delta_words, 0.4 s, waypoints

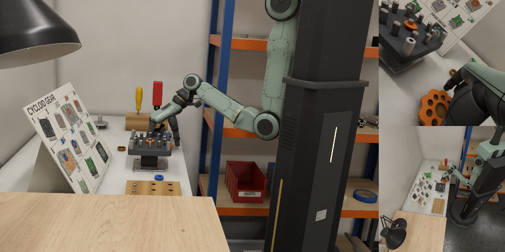R -77 458 1428, 0 100 0, -95 0 -31, 74, tips 20 -8 149, 19 119 150, 8 52 90, -13 48 80. Base. Camera 487, 2 26 97, 100 -7 0

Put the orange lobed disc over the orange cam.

R right 0 tipnear 1 close 14t500509500i500489500m500500500r500500500 B500500500
